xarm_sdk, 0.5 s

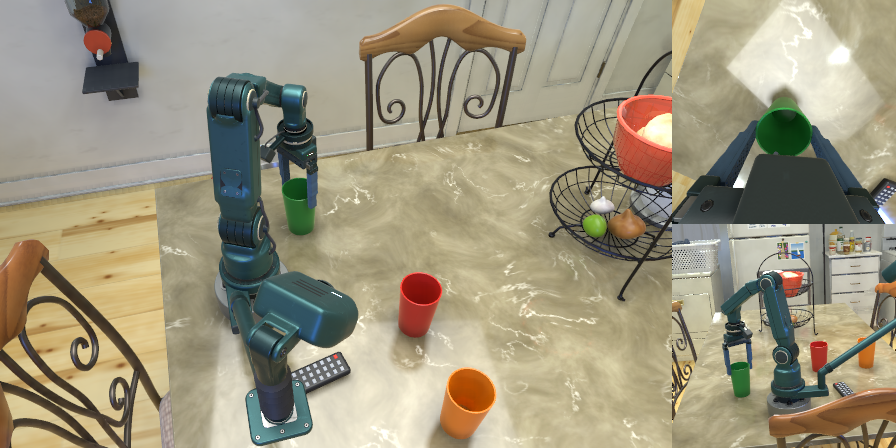R 130 167 895, 0 0 -100, 50 -87 0, 72. Camera -6 -641 1633, 18 68 -71, 97 -25 1
arm.set_servo_cartesian([130.3, 166.7, 894.7, -179.9, -0.2, 30.0])
arm.set_gripper_position(769)

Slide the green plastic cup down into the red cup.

arm.set_servo_cartesian([134.9, 156.9, 932.2, -179.8, -0.2, 27.5])
arm.set_gripper_position(737)
